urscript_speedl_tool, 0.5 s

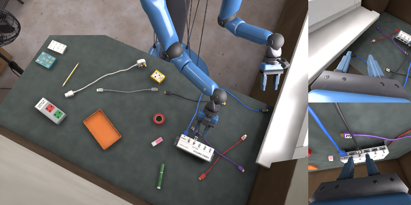R 225 1207 231, -29 74 -61, 90 0 -43, 36. L 567 1118 442, 5 64 -77, -100 0 -6, 49. Base. Camera 2094, 0 95 31, 100 0 0

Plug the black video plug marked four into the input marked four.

speedl(in_tool([-0.057, 0.000, -0.171, -0.01, 0.00, 0.01]), a=5) # right
rq_move(119) # right
speedl(in_tool([0.000, 0.000, 0.000, 0.00, 0.00, 0.00]), a=5) # left
rq_move(122) # left
set_base([0.000, 0.000, 0.000])
